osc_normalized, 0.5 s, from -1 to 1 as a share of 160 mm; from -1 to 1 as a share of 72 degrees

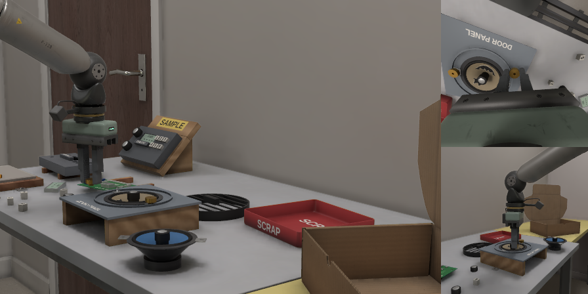R 374 98 98, 0 0 -100, -41 91 0, 21. Camera -320 -1269 408, 60 79 -16, 80 -60 0

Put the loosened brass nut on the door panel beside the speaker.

[-0.094, 0.007, -0.132, 0.000, 0.003, -0.425, 1.00]
